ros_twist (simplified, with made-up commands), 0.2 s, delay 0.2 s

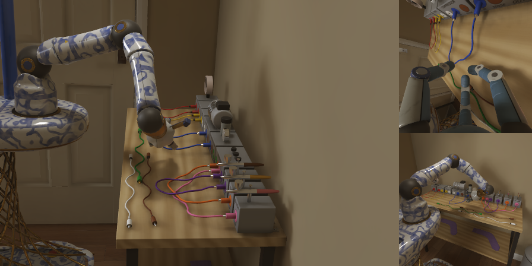R 513 -116 73, 24 79 -56, -19 -53 -83, 24, tips 0 -32 146, 12 7 147, -12 7 147. Base. Camera 421 -1585 660, 13 93 -35, 99 -11 6

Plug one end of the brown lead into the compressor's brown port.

twist: {linear: {x: -0.063, y: -0.039, z: -0.024}, angular: {x: -0.13, y: 0.02, z: 0.73}}
gripper: {position: 0.024}
thumb: {thumb_x: 0.000, thumb_y: 0.000, thumb_z: 0.000}
index: {index_x: 0.000, index_y: 0.000, index_z: 0.000}
middle: {middle_x: 0.000, middle_y: 0.000, middle_z: 0.000}
cmd_vel: {linear: {x: 0.000, y: 0.000}, angular: {z: 0.00}}
